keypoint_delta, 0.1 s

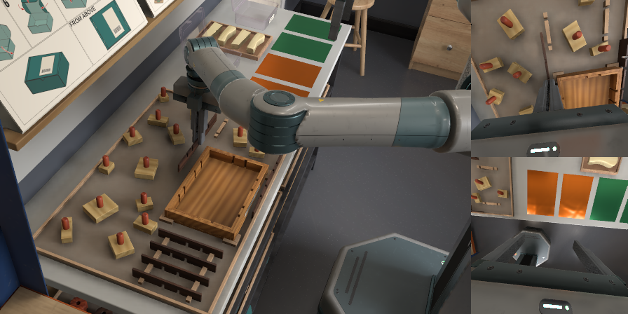R 358 692 1378, 0 100 0, 41 0 91, 128. L -26 887 1064, 0 100 1, 93 0 -37, 4. Base. Camera 953, 5 66 75, 100 -8 0

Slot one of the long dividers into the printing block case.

R500500500500500500500500500 L517473456495501500504501496 B500500500
